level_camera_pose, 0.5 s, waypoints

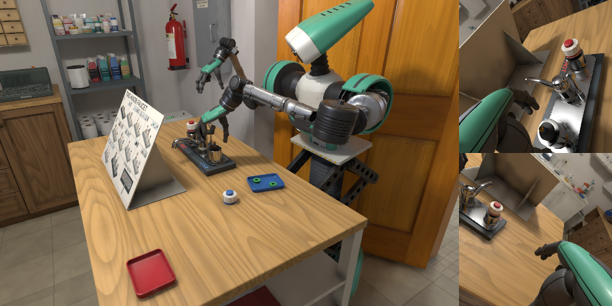R -96 319 1388, 0 100 0, -87 0 -49, 96, tips 15 -12 123, 24 105 124, 6 106 125, -10 40 66, -21 39 60. L -68 401 969, 0 100 1, 98 0 -19, 64, tips 15 -7 124, 24 -86 125, 6 -86 125, -10 -40 66, -22 -39 60. Base. Camera 519, -1 43 90, 100 3 0
R476580597500600500413500451096t500500500i500500500m500500500r500500500l500500500 L483600492500600501598500481064t500500500i500500500m500500500r500500500l500500500 B500500500

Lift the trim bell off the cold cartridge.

Rm499500500 L483611492500600501598500482052t500492500i500509500m500508500
